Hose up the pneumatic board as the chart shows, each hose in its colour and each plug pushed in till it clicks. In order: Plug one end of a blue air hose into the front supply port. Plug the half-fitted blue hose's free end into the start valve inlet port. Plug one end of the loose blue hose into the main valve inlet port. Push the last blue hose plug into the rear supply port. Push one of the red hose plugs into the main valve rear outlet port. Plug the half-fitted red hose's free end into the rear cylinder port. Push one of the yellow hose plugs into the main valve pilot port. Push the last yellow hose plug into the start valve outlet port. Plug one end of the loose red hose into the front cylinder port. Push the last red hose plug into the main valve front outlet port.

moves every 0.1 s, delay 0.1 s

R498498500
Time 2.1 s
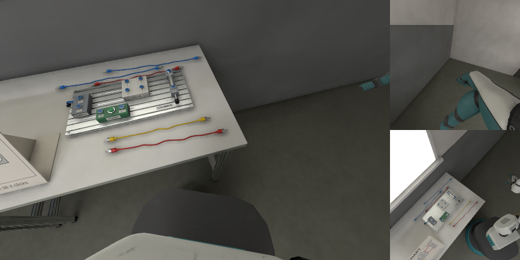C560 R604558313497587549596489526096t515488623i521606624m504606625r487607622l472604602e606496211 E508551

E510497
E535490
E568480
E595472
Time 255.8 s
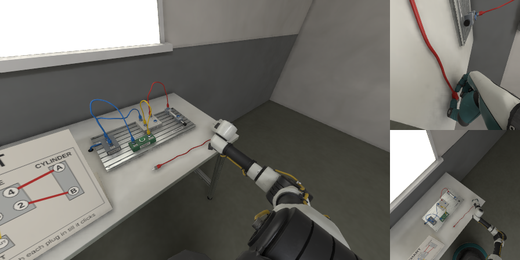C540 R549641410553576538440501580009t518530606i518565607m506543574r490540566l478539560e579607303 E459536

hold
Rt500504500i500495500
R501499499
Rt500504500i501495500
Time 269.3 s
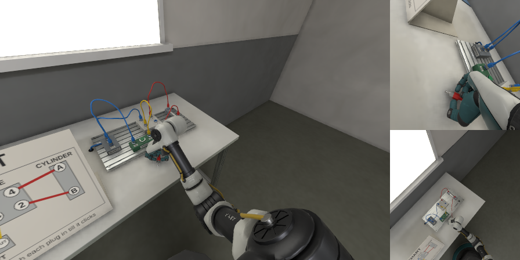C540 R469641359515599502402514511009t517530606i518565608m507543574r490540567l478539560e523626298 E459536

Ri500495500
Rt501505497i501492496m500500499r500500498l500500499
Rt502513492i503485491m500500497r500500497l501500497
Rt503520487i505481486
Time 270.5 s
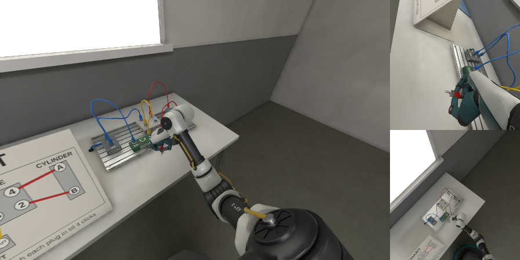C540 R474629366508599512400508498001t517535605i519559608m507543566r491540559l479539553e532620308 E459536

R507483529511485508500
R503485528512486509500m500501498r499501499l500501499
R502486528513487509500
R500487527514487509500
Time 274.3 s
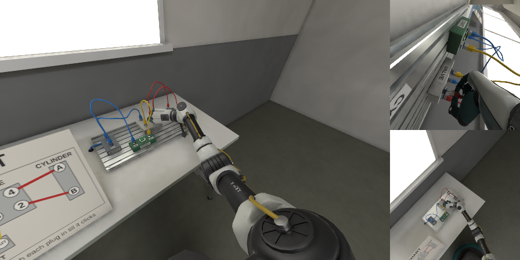C540 R453623420447532578416493446001t518535605i518559607m507545562r490543556l478541551e527605322 E459536

R502510499
R502509499
R503511499
R503513499500500499500
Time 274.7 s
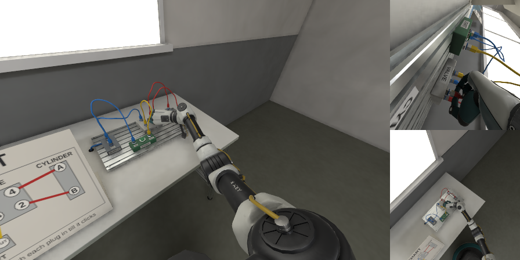C540 R453624421447532578416493446001t517536605i518559607m507545562r490543556l478541551e526604323 E459536

R503514499
R503516499t504522486i505477484
R503515500
R504515499
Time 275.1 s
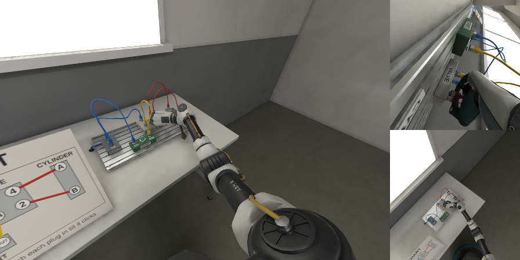C540 R453626422446531578416493446001t516536604i518559607m507545562r490543556l478541551e525604324 E459536

hold
hold
hold
R502504499t504511495i503486493
R500497499t501500500i500499500
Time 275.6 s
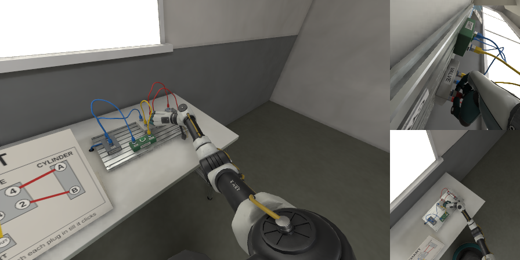C540 R453627422446531578416493446000t514537603i518560608m507545562r490543556l478541551e525603324 E459536

R500496499t499498501i499501500
Rt498496500i497503499
Rt500492500i499507499m500499503r500499502l500499502
Rt502490502i498507499m500499506r500497503l500499504
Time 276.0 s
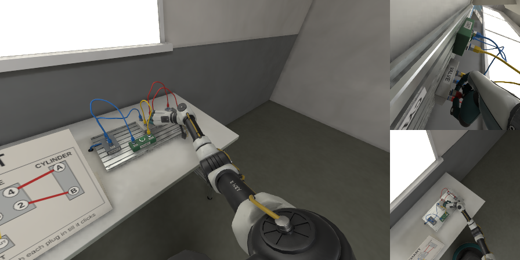C541 R453626421447533578416493446004t514535604i518563609m507545562r490543556l478541551e526604323 E459536

Rt503493502r500498506l500499503
Ri499501500m500500506r500499504l501499505
Ri500499500m499500506
R500497497t501499501i500500499m500500502r500500502l501499504
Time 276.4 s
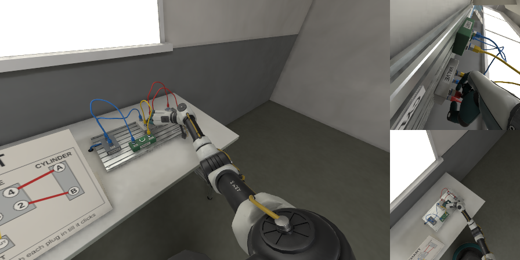C540 R453626421447532578416493446016t516526606i517570608m507544569r490540561l478540555e526604323 E459536

R504488492i500501500m500500503r500500502l500500502
R509478487500500499500t500496500i500503500m500500504r500500502l500500502
R520471483501500498500m500500503r500500502l500500501
R529469484501500498500t499495500i499505500r500500502
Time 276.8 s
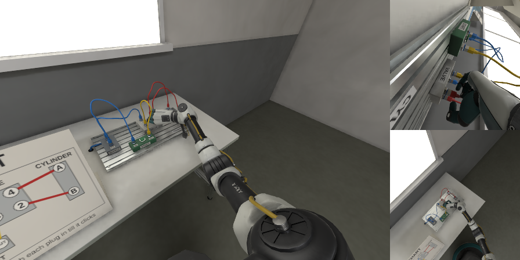C541 R455622418447533578416494446018t517524607i517570608m506544573r490540564l479539559e530607321 E459536

R538472487502500497500r500500502
R544476491502500496500t500497501i499505500
R547480492503500495500t500497500
R547483493503501494500t499495502i499504502
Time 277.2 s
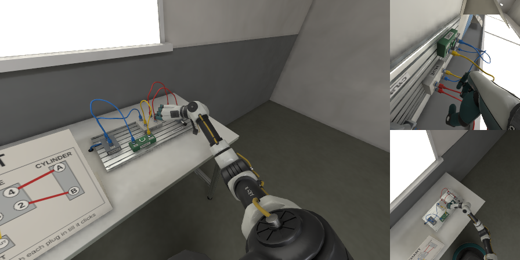C540 R467612414449533579416498446025t516519607i516575608m506544574r490540566l479539560e547608319 E459536

R544487493503501494500
R540490494502500495500t499496503i499504504
R535493494502500496500t500497504i500503504
R531496495501500497500t500496506i500505507
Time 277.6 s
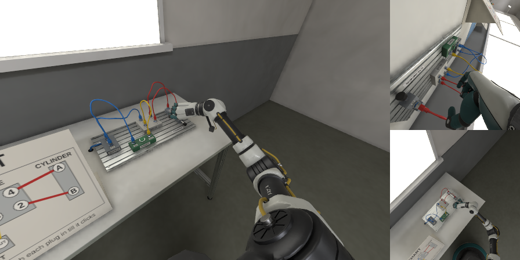C540 R487606411452534581416507447032t515514609i515580610m506544574r490540566l479539560e567600318 E459536

R525498496501500497500t500496506
R520499497501500498500t500497505i500504506
R512499497501500498500t500497504
Rt500498503
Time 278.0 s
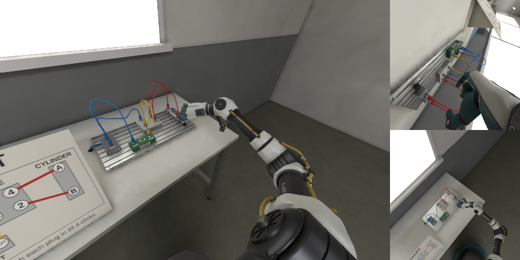C540 R498606410454535582416511447040t515509616i515585618m506544574r490540566l479539560e579590316 E459536

R501498498
hold
hold
hold
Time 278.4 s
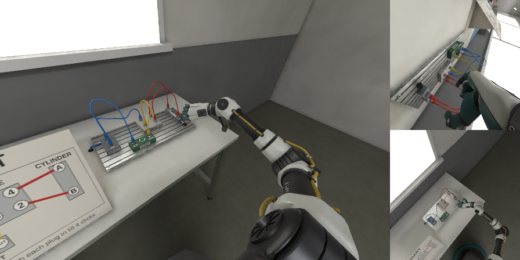C540 R499606410454535582416512447043t515507619i515587620m506544574r490540566l479539560e581589315 E459536

hold
hold
R499498499
hold
R499498499
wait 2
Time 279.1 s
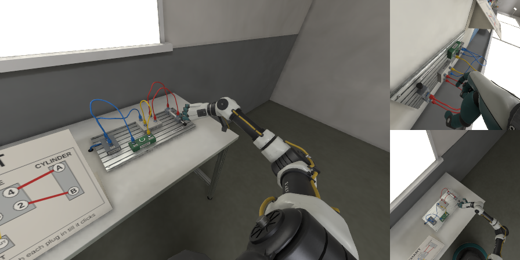C540 R499606410454535582416512447043t515507619i515587620m506544574r490540566l479539560e581589316 E459536

hold
hold
hold
hold
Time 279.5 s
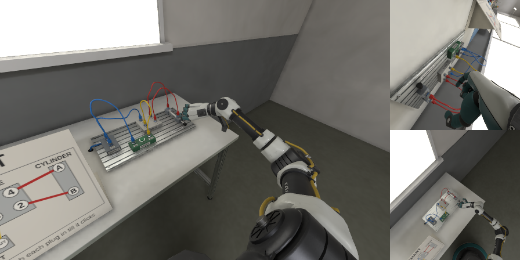C540 R499606410454535582416512447043t515507619i515587620m506544574r490540566l479539560e580589316 E459536

hold
hold
hold
hold
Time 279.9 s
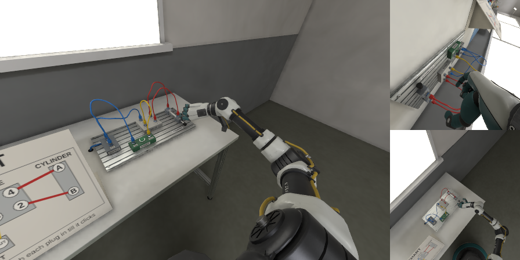C540 R499606410454535582416512447043t515507619i515587620m506544574r490540566l479539560e580589316 E459536

done
